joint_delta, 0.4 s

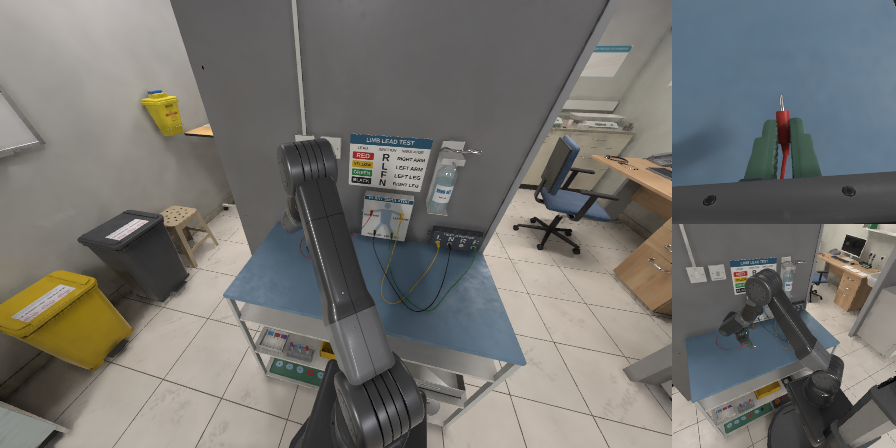R joints -42 53 81 -12 65 154, 488 241 76, -10 -35 -93, -96 26 0, 10. Torso joints 501. Base. Camera -85 29 737, 76 24 -60, 31 -95 0

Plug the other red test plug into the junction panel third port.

R587410621460380292490 B500500500
